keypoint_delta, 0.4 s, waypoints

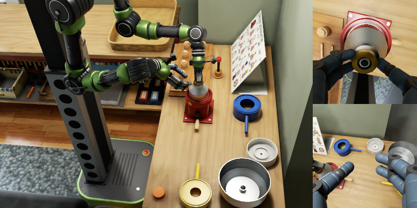R 29 977 1071, 76 64 8, 11 0 -99, 34, tips 0 -26 145, 12 25 147, -12 25 147. L 101 1223 1335, 0 100 3, -4 3 -100, 31, tips 0 25 145, 12 -23 146, -12 -23 146. Base. Camera 2190, -6 72 70, 100 9 0

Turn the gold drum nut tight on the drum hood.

R499500501500499504501499495t500500500i500499499m500499499 L498500502476498522527501468t500499500i500501500m500501499 B500500500
